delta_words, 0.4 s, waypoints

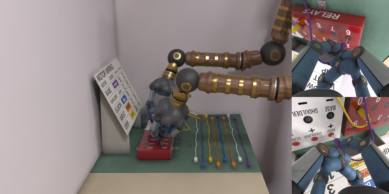R -4 509 1619, -44 83 -34, -66 -56 -51, 0, tips 0 17 152, 14 0 179, 0 -24 112, -13 0 179. L 24 511 1381, -34 83 44, 51 56 -65, 0, tips 0 -17 150, 13 0 178, 0 24 112, -14 0 179. Base. Camera 600, -2 25 97, 100 6 0

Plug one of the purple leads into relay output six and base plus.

R down 2 away 1 tipnear 1 tipleft 1t500503497i493500496m500498502r508499497 L left 1 down 2 tipaway 0 open 1t500497497i493500497m500502501r507500496 B500500500
